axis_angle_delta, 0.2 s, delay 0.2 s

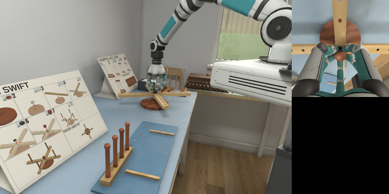R 699 0 114, 0 0 -100, -98 -19 0, 28, tips 0 -22 146, 21 -7 146, 13 17 146, -13 17 146, -21 -8 146. Camera -209 736 428, 77 -56 -31, -58 -81 4

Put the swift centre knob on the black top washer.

position: -0.2 0.0 0.1; rotation: 0.00 0.00 1.00 17.9; gripper: 2.9; thumb: 0.0 -0.1 0.0; index: 0.1 0.0 0.0; middle: 0.0 0.1 0.0; ring: 0.0 0.1 0.0; little: -0.1 0.0 0.0
